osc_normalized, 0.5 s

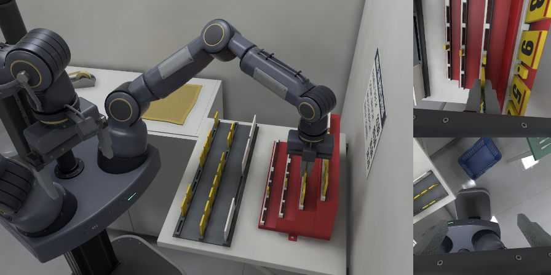R 377 -147 476, 0 0 -100, 0 -100 0, 110. L 581 347 184, 0 -1 -100, 90 43 0, 4. Base. Camera 886 -371 978, -50 56 -66, 77 63 -6

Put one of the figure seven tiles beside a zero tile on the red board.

[-0.003, 0.000, 0.001, 0.000, 0.000, 0.000, -1.00, 0.003, 0.016, -0.056, 0.000, 0.000, 0.000, 1.00, 0.000, 0.000, 0.000]
